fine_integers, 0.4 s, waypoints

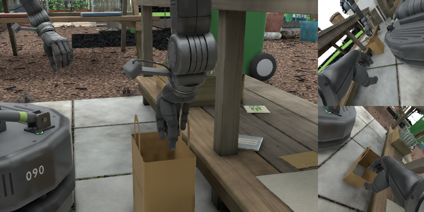R 163 -494 269, 0 0 -100, 71 70 0, 44, tips 15 17 124, 21 77 125, 4 77 125, -12 77 122, -28 79 109. L 428 118 330, -12 -32 -94, 32 89 -34, 44, tips 15 -17 124, 21 -76 125, 4 -76 125, -12 -77 122, -28 -78 109. Camera -448 -853 550, 81 51 -28, 53 -85 -1
16275,-49429,26941,-12076,-28998,-13,4423,1511,1734,12407,2095,7664,12523,410,7650,12513,-1241,7725,12173,-2764,7897,10926,42817,11755,32989,-5224,-29926,5174,4399,1483,-1712,12417,2096,-7586,12535,413,-7637,12531,-1241,-7700,12165,-2751,-7848,10926

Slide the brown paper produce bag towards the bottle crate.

16354,-49551,25748,-12070,-29002,-8,4145,1511,1934,12407,2095,7464,12523,410,7350,12513,-1241,7425,12173,-2764,7597,10926,42811,11749,32995,-5223,-29922,5173,4431,1492,-1659,12439,2094,-7568,12556,412,-7631,12535,-1243,-7682,12163,-2748,-7844,10929
